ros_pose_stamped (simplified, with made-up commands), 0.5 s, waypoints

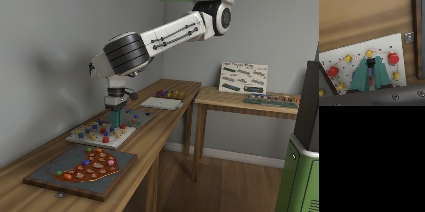R 671 18 78, 0 0 -100, 9 100 0, 16. Base. Camera 279 904 431, 22 -94 -27, -97 -25 5
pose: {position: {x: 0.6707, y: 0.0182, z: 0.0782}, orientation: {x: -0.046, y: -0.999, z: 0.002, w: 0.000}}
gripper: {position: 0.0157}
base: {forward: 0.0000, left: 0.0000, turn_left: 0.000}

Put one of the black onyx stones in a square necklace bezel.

pose: {position: {x: 0.6789, y: 0.1427, z: 0.0739}, orientation: {x: -0.020, y: -1.000, z: -0.001, w: 0.001}}
gripper: {position: 0.0000}
